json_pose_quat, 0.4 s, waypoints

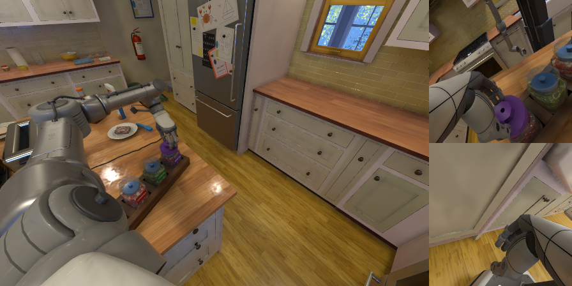R -19 -318 472, 0 0 -100, -93 -37 0, 30, tips 15 28 134, 25 74 135, 6 74 135, -11 74 131. L 496 584 1087, -1 1 -100, 13 99 1, 49, tips 13 -18 133, 26 -84 135, 6 -83 135, -11 -45 65. Base. Head 35 40. Camera 124 51 1600, 63 44 -65, 57 -82 0
{"right": {"position": [-0.019, -0.318, 0.472], "rotation": [0.002, -0.829, 0.560, 0.000], "gripper": 0.030, "thumb": [0.015, 0.028, 0.134], "index": [0.025, 0.074, 0.135], "middle": [0.006, 0.074, 0.135], "ring": [-0.011, 0.074, 0.131]}, "left": {"position": [0.496, 0.584, 1.087], "rotation": [0.006, -0.065, -0.998, -0.003], "gripper": 0.049, "thumb": [0.013, -0.018, 0.133], "index": [0.026, -0.084, 0.135], "middle": [0.006, -0.083, 0.135], "ring": [-0.011, -0.045, 0.065]}, "base": [0.000, 0.000, 0.000], "head": [0.612, 0.699]}

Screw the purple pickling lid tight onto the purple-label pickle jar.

{"right": {"position": [-0.020, -0.318, 0.472], "thumb": [0.014, 0.027, 0.134]}, "left": {"position": [0.495, 0.584, 1.087], "rotation": [0.001, 0.367, -0.930, 0.000], "gripper": 0.051, "thumb": [0.013, -0.018, 0.134], "index": [0.025, -0.084, 0.135], "middle": [0.007, -0.084, 0.135], "ring": [-0.011, -0.044, 0.071]}, "base": [0.000, 0.000, -0.001]}
